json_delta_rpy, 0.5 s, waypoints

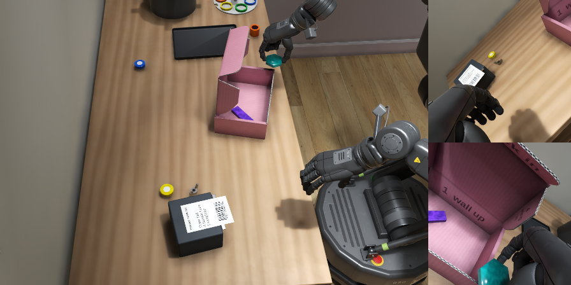R 476 -200 914, 0 0 -100, 97 -22 0, 28, tips 15 17 124, 15 74 125, 6 45 63, -10 42 56, -22 42 51. L 431 279 945, 0 0 -100, -98 21 0, 60, tips 15 -9 124, 21 -84 125, 4 -84 125, -13 -85 122, -27 -87 109. Base. Camera 739 854 1836, -5 -62 -78, -100 7 0

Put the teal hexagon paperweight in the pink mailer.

{"right": {"position": {"x": 69.3, "y": 90.9, "z": -30.9}, "rotation": {"roll": 0.0, "pitch": 0.0, "yaw": -0.5}, "grip": 0.13, "thumb": {"thumb_x": 1.2, "thumb_y": 17.8, "thumb_z": -3.1}, "index": {"index_x": 2.1, "index_y": -17.5, "index_z": -3.9}, "middle": {"middle_x": 0.0, "middle_y": 0.0, "middle_z": -0.1}, "ring": {"ring_x": -0.1, "ring_y": 0.2, "ring_z": -0.1}, "little": {"little_x": 0.3, "little_y": 0.0, "little_z": -0.1}}, "left": {"position": {"x": 0.3, "y": 1.0, "z": -0.6}, "thumb": {"thumb_x": -0.2, "thumb_y": 0.4, "thumb_z": 0.3}, "index": {"index_x": 0.0, "index_y": -0.2, "index_z": 0.0}, "middle": {"middle_x": 0.1, "middle_y": 0.2, "middle_z": -0.2}, "ring": {"ring_x": 0.0, "ring_y": 0.3, "ring_z": 0.0}, "little": {"little_x": -0.1, "little_y": 0.0, "little_z": 0.0}}, "base": {"forward": 0.1, "left": 0.1, "turn_left": 0.0}}
